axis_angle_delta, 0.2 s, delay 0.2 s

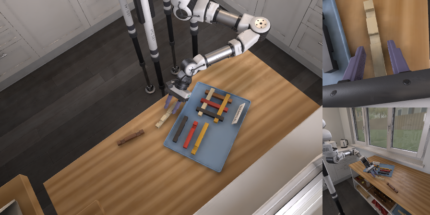R 537 -353 27, 16 -70 -70, -97 -23 1, 38. Base. Camera 1024 -606 1092, -43 19 -88, 60 79 -13

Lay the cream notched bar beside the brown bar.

position: 0.1 -0.2 -0.7; rotation: 0.41 -0.85 0.33 0.6
base: 0.0 0.0 0.0
